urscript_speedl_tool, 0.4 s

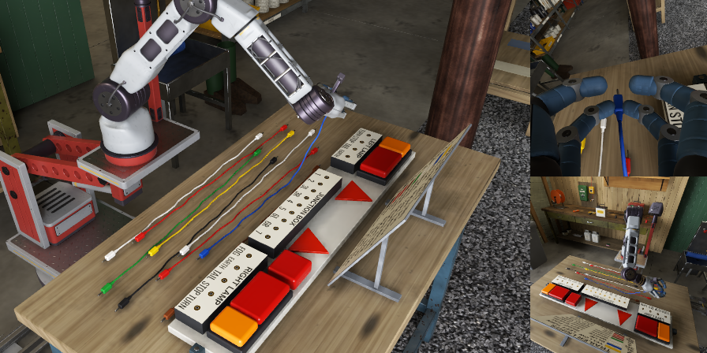R 217 791 1442, 36 41 84, 82 29 -50, 20, tips 18 -18 131, 18 18 131, -18 11 144, -18 -12 144. Base. Camera 1807, 1 60 80, 100 -1 0

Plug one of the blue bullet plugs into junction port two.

speedl(in_tool([-0.027, 0.059, -0.203, -0.23, -0.85, 0.65]), a=5)
rq_move(216)
set_thumb([0.000, 0.000, 0.000])
set_index([0.000, 0.000, 0.000])
set_middle([0.000, 0.000, 0.000])
set_ring([0.000, 0.000, 0.000])
set_base([0.000, 0.000, 0.000])
